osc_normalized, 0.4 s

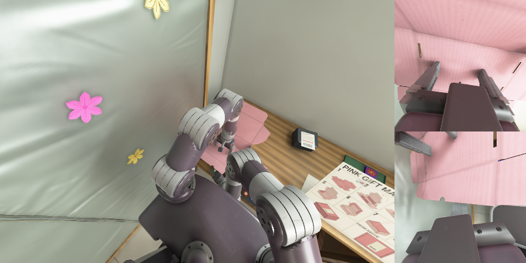R 286 131 763, 42 56 -71, 14 -82 -56, 0. L 441 191 775, 0 0 -100, 0 -100 0, 94. Base. Head 39 56. Camera -5 45 1625, 43 35 -83, 63 -78 0

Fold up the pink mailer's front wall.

[0.123, 0.006, 0.224, 0.000, 0.000, 0.000, 1.00, 0.000, 0.000, 0.000, 0.000, 0.000, 0.000, -1.00, 0.000, 0.000, 0.000, 0.000, 0.000]
